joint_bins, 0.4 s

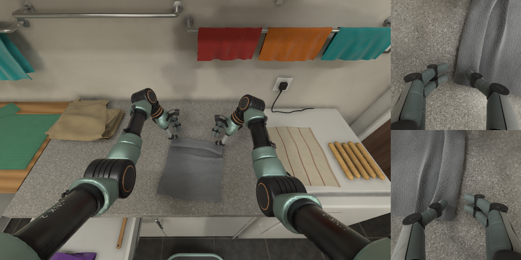R joints 36 -4 63 24 -95 5, 609 -95 196, 3 46 -89, 100 0 4, 30, tips 0 -24 145, 12 23 146, -12 23 147. L joints 44 -5 49 23 -89 3, 641 86 197, 3 -45 -89, -100 1 -4, 30, tips 0 24 145, 12 -23 147, -12 -23 147. Torso joints 840. Base. Head 0 50. Camera 132 0 837, 64 0 -77, 0 -100 0

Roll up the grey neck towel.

127 129 117 128 137 123 60 128 128 128 128 128 128 128 128 128 132 128 106 129 142 122 61 128 128 128 128 128 128 128 128 128 128 128 128 128 128 128
